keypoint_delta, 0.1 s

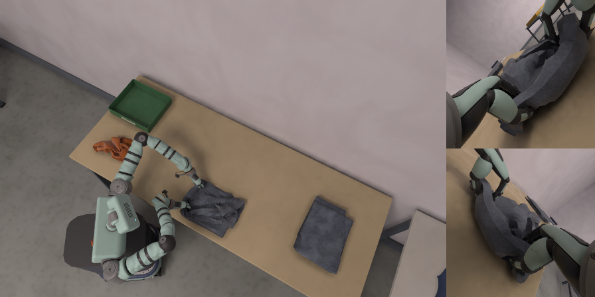R -198 1915 529, 23 97 -1, 97 -23 -5, 14, tips 13 27 103, 16 52 105, 4 54 104. L -118 1919 665, 18 97 -16, -71 24 66, 12, tips 15 -23 104, 18 -48 106, 3 -48 106. Base. Camera 2741, 2 90 44, 100 -2 0

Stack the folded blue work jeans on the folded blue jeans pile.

R501502499512498499485505500t503524490i500478491m500490497 L501506501506498494489504510t501470488i498525489m501513493 B500500500
